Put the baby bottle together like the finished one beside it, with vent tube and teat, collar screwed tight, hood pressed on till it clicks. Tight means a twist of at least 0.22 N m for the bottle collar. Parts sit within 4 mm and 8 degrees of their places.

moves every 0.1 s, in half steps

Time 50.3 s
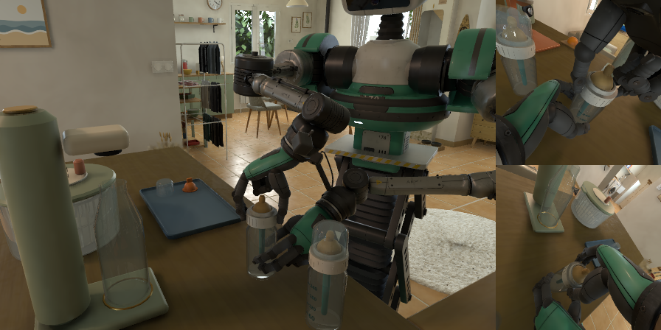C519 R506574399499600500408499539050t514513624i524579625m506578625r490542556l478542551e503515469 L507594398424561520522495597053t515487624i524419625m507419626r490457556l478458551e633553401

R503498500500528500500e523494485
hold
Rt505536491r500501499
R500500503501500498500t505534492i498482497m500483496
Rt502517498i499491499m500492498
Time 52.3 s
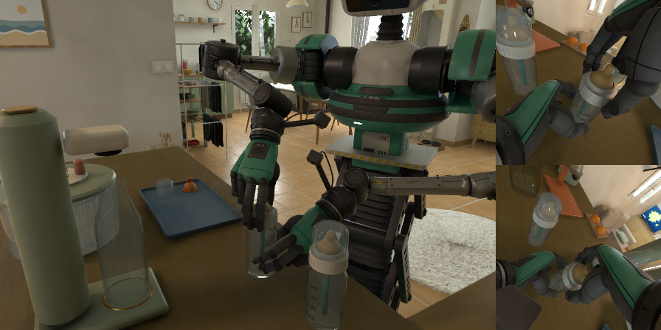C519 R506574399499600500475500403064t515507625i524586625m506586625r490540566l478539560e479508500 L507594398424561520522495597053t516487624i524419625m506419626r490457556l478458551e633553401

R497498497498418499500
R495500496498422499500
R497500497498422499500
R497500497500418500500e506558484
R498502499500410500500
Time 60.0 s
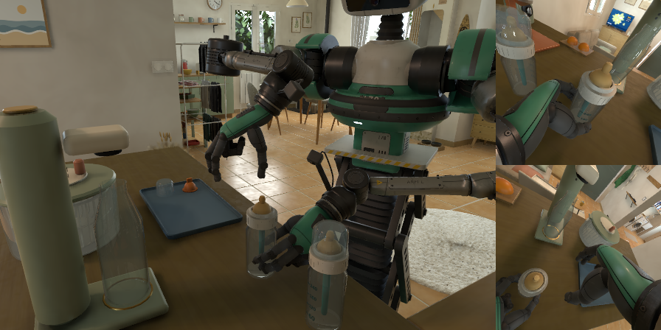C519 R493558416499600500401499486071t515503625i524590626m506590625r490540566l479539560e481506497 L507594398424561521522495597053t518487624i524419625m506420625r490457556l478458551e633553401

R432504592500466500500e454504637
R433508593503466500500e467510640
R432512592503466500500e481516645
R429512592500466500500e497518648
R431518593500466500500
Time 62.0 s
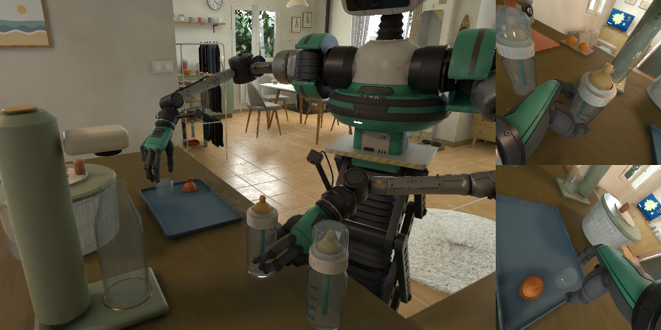C519 R435588494500600500470500405071t515503625i524590626m506590625r490540566l479539560e493518579 L507594399424561521522495597053t516487624i524419625m506420625r490457556l478458551e633553401

hold
R503506500t500502500i500499500m500498500
R504514498t500504500r500500499
R504526495t501514500i499493500m500493499r500500497l500501498
R504534495t500502500i500499500m500498500r500500499l500501500
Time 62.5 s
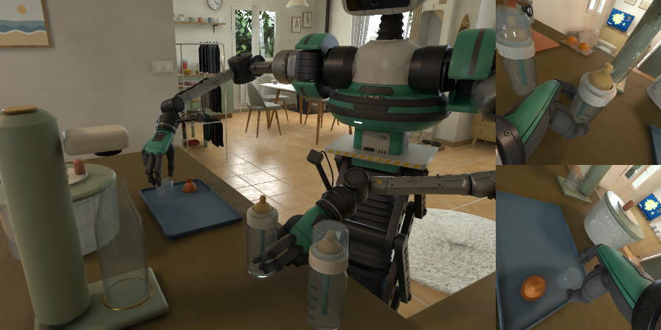C519 R435592494500600500470500405058t516512625i523586626m506585625r490540565l479539559e493518578 L507594399424561521522495597053t516487624i524419625m506420625r490457556l478458551e633553401

R503534497t500496500m500502500r500500501l500500501
R501530498
R501520498m500502500
R503512500
R500504500
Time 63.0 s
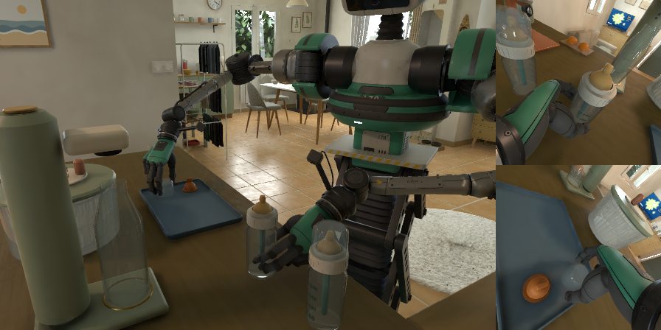C519 R436598493500600500470500405068t515505625i524588626m506588625r490540566l478539560e491518577 L507594399424561521522495597053t515487624i524419625m506420625r490457556l478458551e633553401

hold
R500500500
hold
Rt500501500i500498500m500497500
R499498502t500503500i500496500m500495500
Ri500496500m500495500
R499500502t500503500i500496500m500495500
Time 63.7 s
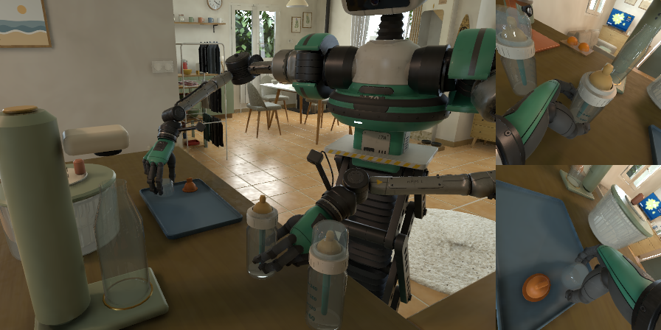C519 R435598494500600500470500405061t515508625i524584626m506583625r490540566l478539560e491518577 L507594398424561521522495597053t515487624i524419625m506420625r490457556l478458551e633553401

Rt500503500i500495500m500495500
Rt500503500i500495500m500495500
Rt500503500i500495500m500495500
Rt500503500i500495500m500495500
Rt500504500i500494500m500495500
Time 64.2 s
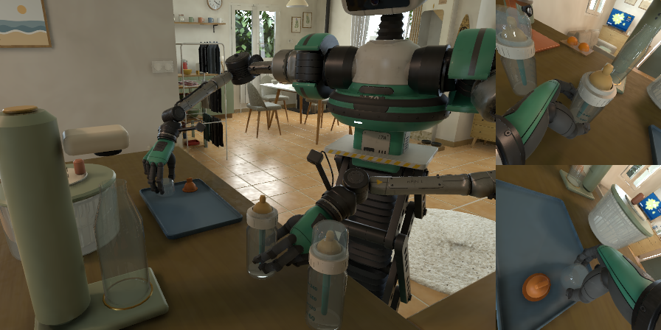C519 R435598494500600500469500405050t515511625i524577626m506576625r490540566l478539560e491518577 L507594398424561521522495597053t515487624i524419625m506420625r490457556l478458551e633553401

Rt500500499i500499500m500499500
Rt500514498i499495499m500495498r500500499l501500498
Rt502528495i499488497m500489496r500500497l501500497
R500498500t503537491i498483496m499484494
R500490500i498483496r500500497l501500497
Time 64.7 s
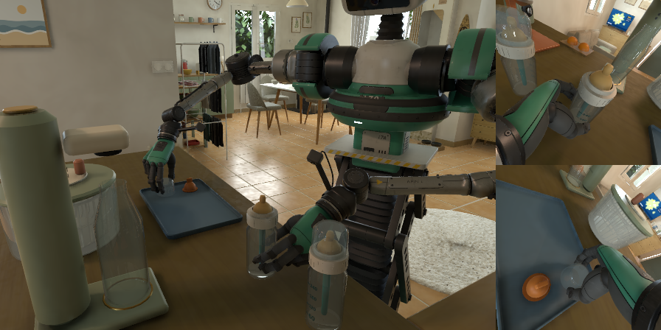C519 R435598494500600500470500405046t515514624i524575625m506575625r490540563l479539557e491518577 L507594398424561521522495597053t515487624i524419625m506420625r490457556l478458551e633553401

R500480500t503537491i498480496m500482495r500500497
R503458497r500500497l500500498
R509438489r500500497l500500498
R522428471
R537430450t503537490r500501497l500501498
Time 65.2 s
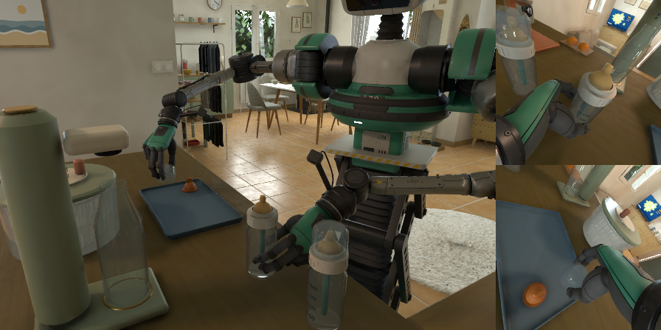C519 R438584490500600500469500405046t515513624i525575626m507574625r490540559l479539554e493517579 L507594399424561521522495597053t515487624i524419625m506420625r490457556l478458551e633553401

R552440426
R564452410
R572460401r500501499l500501498
R573460399
R573458399
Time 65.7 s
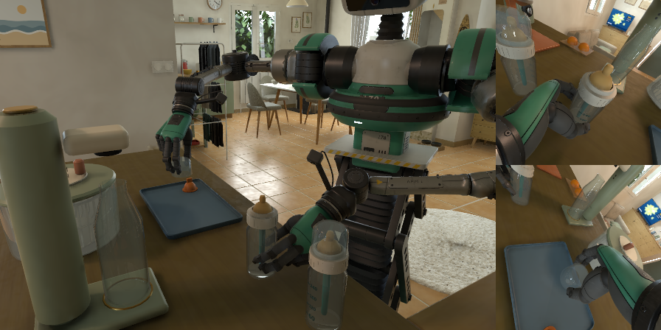C519 R456572466500600501470500405046t515513624i525575626m507574625r490541557l478541551e487515572 L507594399424561521522495597053t515487624i524419625m506420625r490457556l478458551e633553401

R573458402i497481495m499482494r499501499l500501500
R573460402498502499500
R572460401e461480417 Le500500500
R573458399e463472408
R572456401e471470402
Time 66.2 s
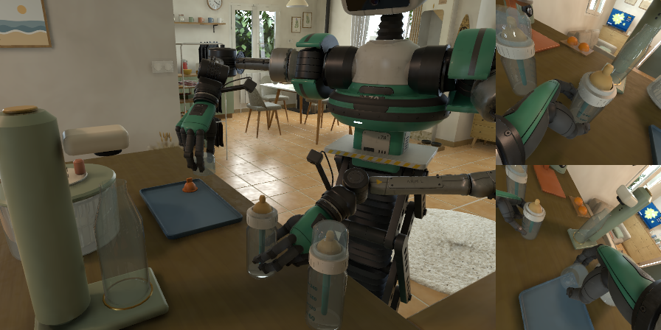C519 R475561440500600500469500405046t515513624i524575626m506574625r490542556l478542551e477511551 L507594399424561521522495597053t515487624i524419625m506420625r490457556l478458551e633553401

R573460402e478472397
R573460402
R572462404
R571466405
R567478410e513476395
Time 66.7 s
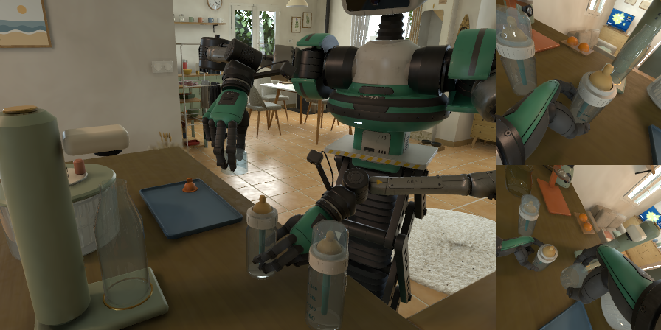C519 R494552415500600501469501405046t515513624i524575626m506574625r490542556l478542551e474504523 L507594398424561521522495597053t515487624i524419625m506420625r490457556l478458551e633553401

R563492414e519478403
R557504425497502500500
R549512434
R533524455
R519530474
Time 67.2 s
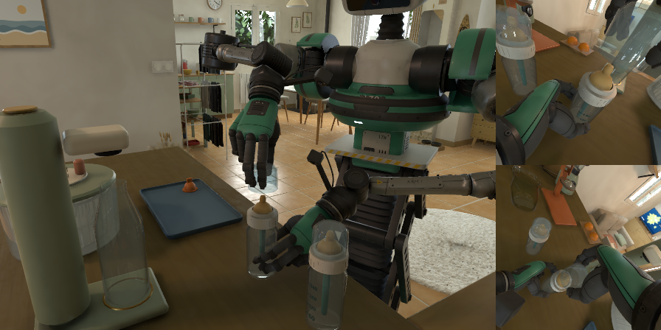C519 R507555398500600500468500405046t515513624i524575626m506574625r490542556l478542551e479502501 L507594398424561521522495597053t515487624i524419625m506420625r490457556l478458551e633553401

R508528491500500500500
R501522498
hold
hold
R500500500
hold
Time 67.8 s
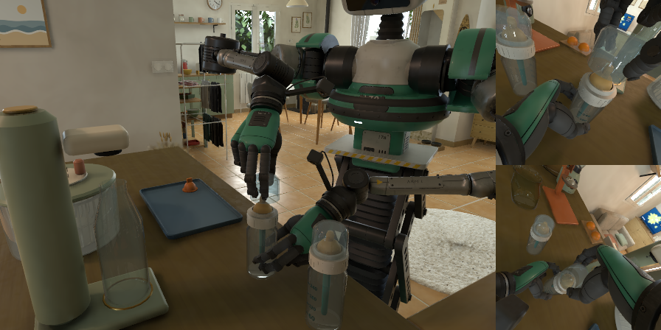C519 R507559398500600500468500405046t515513624i524575626m506574625r490542556l478542551e480504500 L507594398424561521522495597053t515487624i524419625m506420625r490457556l478458551e633553401

hold
R499502502
R499506502
R499514502
R497518503
R497520503
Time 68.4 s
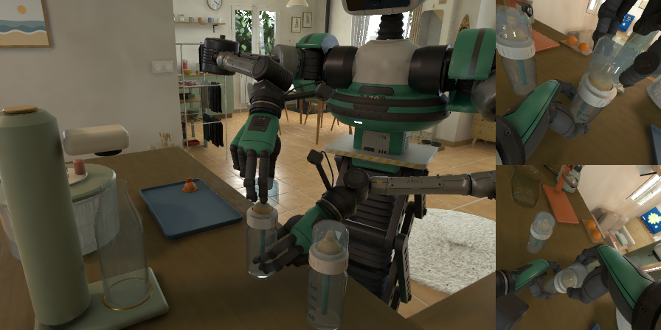C519 R507561398500600500468500405046t515513624i524575626m506574625r490542556l478542551e479506500 L507594398424561521522495597053t515487624i524419625m506420625r490457556l478458551e633553401

R496518502
R497516500
R499512502
R502510501
R500506500
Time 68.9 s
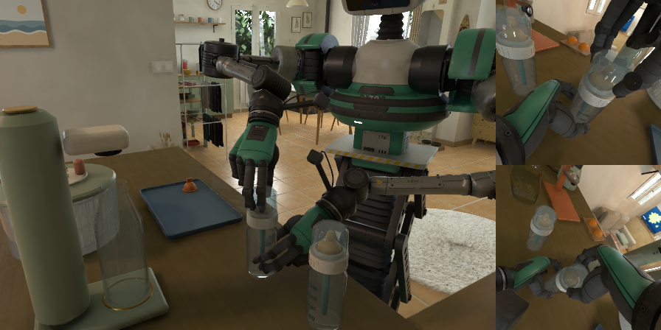C519 R506565398500600500468500405046t515513624i524575625m506574625r490542556l478542551e479507500 L507594398424561521522495597053t515487624i524419625m506420625r490457556l478458551e633553401

hold
hold
hold
R500502500
R500508500
R500512500
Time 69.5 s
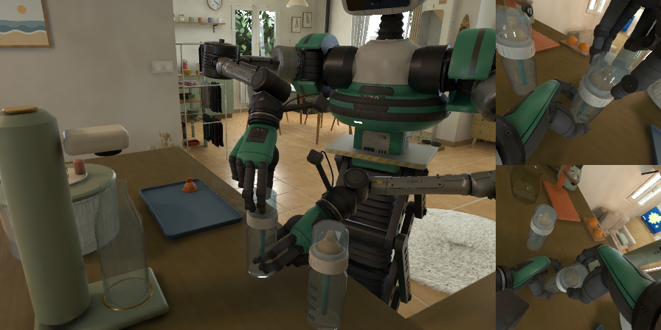C519 R506566398500600500468500405046t515513624i524574625m506574625r490542556l478542551e479508500 L507594398424561521522495597053t515487624i524419625m506419625r490457556l478458551e633553401

R502518501
R500522500
R500528500
R500532500t505538490m500484495r500501499
R500536503t503538490m500483495
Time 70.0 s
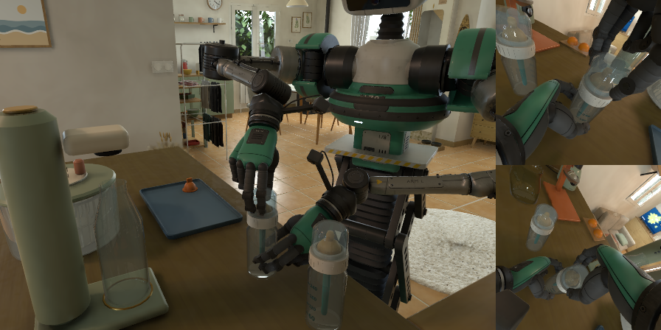C519 R506567398500600499468499405046t515512624i524573625m506573624r490543556l478542551e479509500 L507594399424561520522495597053t515487624i524419625m506419625r490457556l478458551e633553401

R500538503
R502540501
hold
R500540503
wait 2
R500530503
R500520503
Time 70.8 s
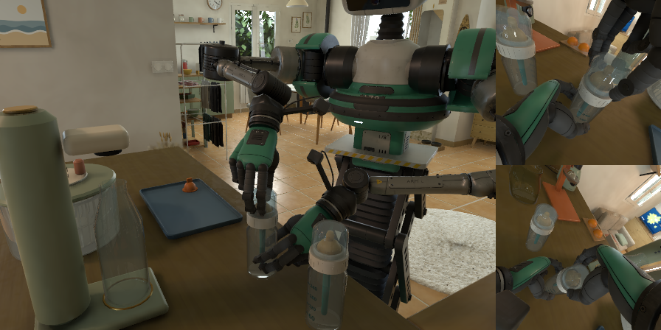C519 R506567398500600499467499405046t514512624i524573625m506572624r490543556l478542551e479509500 L507594399424561520522495597053t515486624i524419625m506419625r490457556l478458551e633553401

R500510503
R500502503
R502498501
R502496501
hold
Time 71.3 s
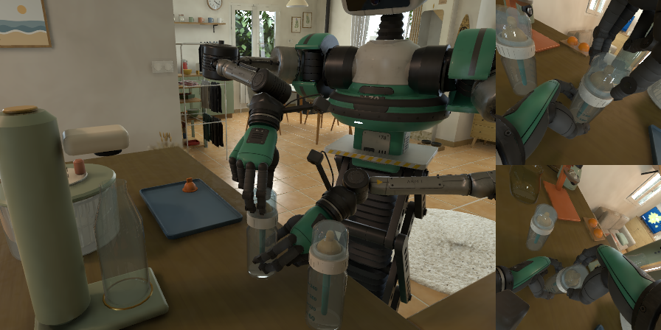C519 R506566398500600500468500405046t514512624i524574625m506573625r490543556l478542551e479509500 L507594399424561521522495597053t515487624i524419625m506419625r490457556l478458551e633553401

Lt504464491i498518498m500517496
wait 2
R500500503t501520497i499491498m500491497 Lt501481497i499509499m500509498
R500502503t500499500i500499500m500499500 Lt499500500i500500499m499500500
Ri500501500m500501500 Lt500501500i500499500m500499500
Rt500499500i500501500m500501500 Lt500501500i500498500m500498500
Rt500499500i500502500m500502500 Li500498500m500498500
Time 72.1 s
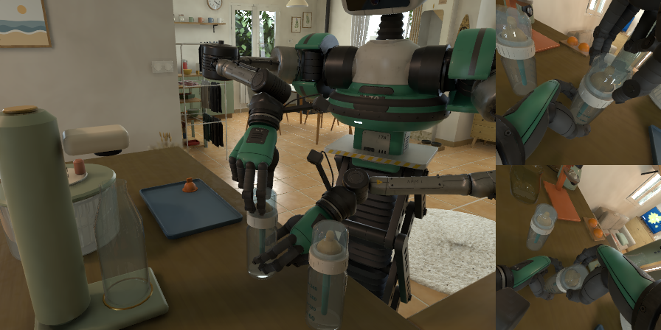C519 R506567399500600500468500405051t514510624i525576625m506575625r490543556l478542551e479509500 L507594398424561521522495597058t515490624i524417625m506418625r490457556l478458551e633553401

Rt500498500i500502500m500502500 Lt500501500i500497500m500497500
R500498500t500495500i499509500m500510500r500498504l501498502 Lt500508499i500492500m500492500r500502504l501502502
R500494500t500492500i499513500m500515500r500499504l500499503 L502498501t500513499i500487500m500488500r500501503l500501502
R501480498t500491500i499515500m500516500r500500505l501498505 L508494499t500511500i500489500m500489500r500502507l500501504
R500464500m500509500r500499505l500499504 L521490497i500495500m500495500l500501503
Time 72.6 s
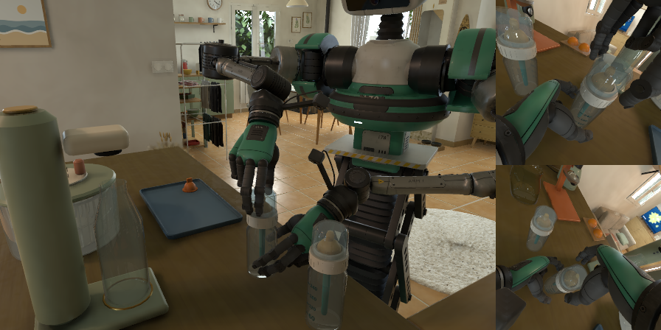C519 R506564398500600500468500405077t514500624i524592625m506593625r490542561l478540555e479508500 L508594398424561521522495597084t515503624i524403626m506404625r490459562l478459554e633553401

R495444503r500500503 L539484494t500501501i500501500r500500504l501502504
R486432507t501500500r500500502l500500502e498470514 L556476496i500501500r500500502l501501503e528492498
R466430518r500500502e494470529 L567466510r500500502l501501503e565476492
R443432530l501500502e489478543 L575460530e570472495
R425436538e486486554 L578452551t500499500r500500501l500500502e571472500
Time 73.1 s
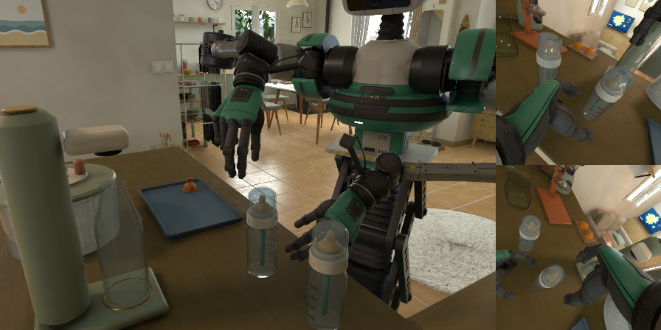C519 R497547403500600500468500405080t515499624i523594625m506594625r490541565l478539559e478502506 L525586401424561520522495597084t515503625i524404626m506404625r490459566l479461559e648548399

R420446542r500499501e487490552 L573452565e563478504
R435460533 L557460557
R456472520r500499501 L537474540
R479486509 L518486518
hold
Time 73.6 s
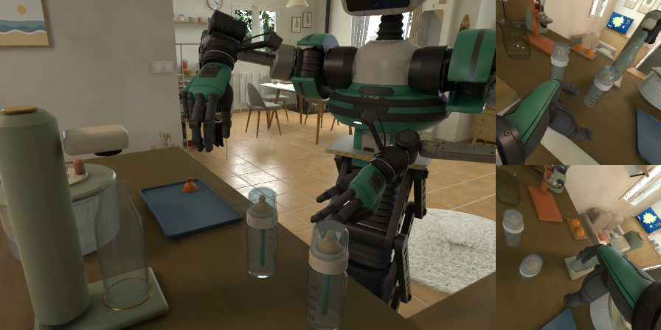C519 R485539409500600500468500405080t515499624i523594625m506594625r490540566l479539559e475501516 L536578412424561520522495597083t515502625i524404626m506404625r490459566l478461560e659544400

hold
hold
R500500500
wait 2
L500502503
hold
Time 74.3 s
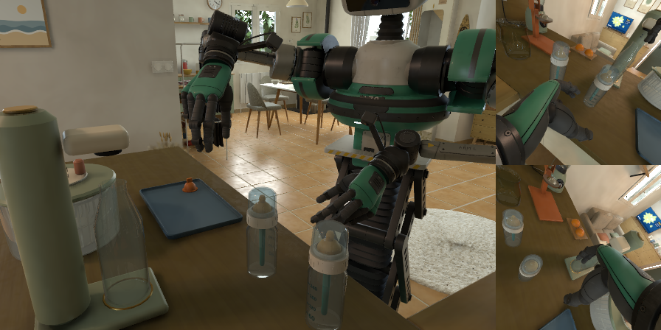C519 R485539409500600500468500405080t515499624i523594625m506594625r490540566l479539559e475501516 L536578412424561521522495597083t515502625i524404626m506404625r490459566l478461560e659544400

hold
hold
hold
hold
hold
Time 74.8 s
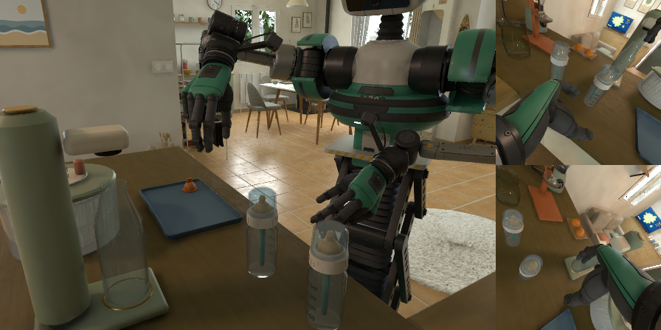C519 R485539409500600500468500405080t515499624i523594625m506594625r490540566l479539559e475501516 L536578412424561521522495597083t515502625i524404626m506404625r490459566l478461560e659544400

hold
hold
hold
hold
hold
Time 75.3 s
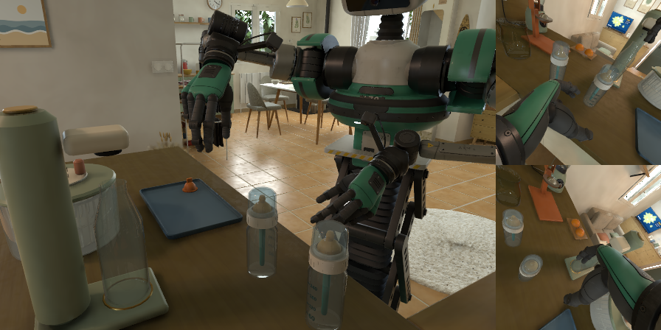C519 R485539409500600500468500405080t515499624i523594625m506594625r490540566l479539559e475501516 L536578412424561521522495597083t515502625i524404626m506404625r490459566l478461560e659544400

done
